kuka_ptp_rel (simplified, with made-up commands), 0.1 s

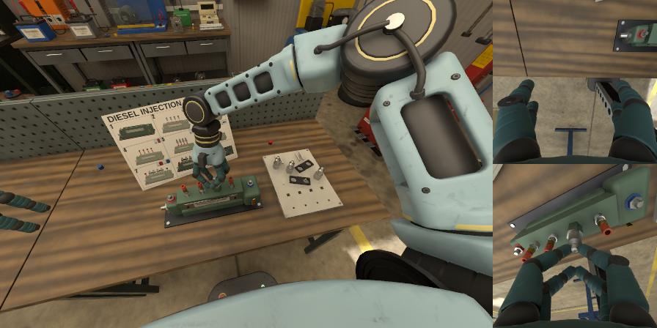R joints 122 4 -128 88 145 -63 169, 409 26 177, -23 10 -97, -40 -92 0, 7, tips 18 -11 131, 19 12 131, -19 7 128, -19 -5 129. L joints 119 97 -90 124 -75 116 -59, 316 397 306, 0 0 -100, 0 -100 0, 112, tips 19 66 131, 19 -66 131, -19 -66 131, -19 66 131. Torso joints 782. Base. Head -13 52. Camera 127 -15 596, 60 -14 -78, -22 -98 0

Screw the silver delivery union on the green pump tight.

R: PTP_REL {A1 1.03, A2 -0.99, A3 -1.72, A4 -0.13, A5 2.91, A6 0.81, A7 -1.38}
R: GRIP(12.7)
R: SET_thumb({thumb_x -0.1, thumb_y -2.8, thumb_z 0.1})
R: SET_index({index_x 0.0, index_y 2.5, index_z 0.2})
R: SET_middle({middle_x 0.0, middle_y 2.7, middle_z 0.2})
R: SET_ring({ring_x 0.0, ring_y -2.6, ring_z 0.4})
L: PTP_REL {A1 -0.04, A2 -0.10, A3 -0.04, A4 0.00, A5 -0.01, A6 -0.06, A7 0.08}
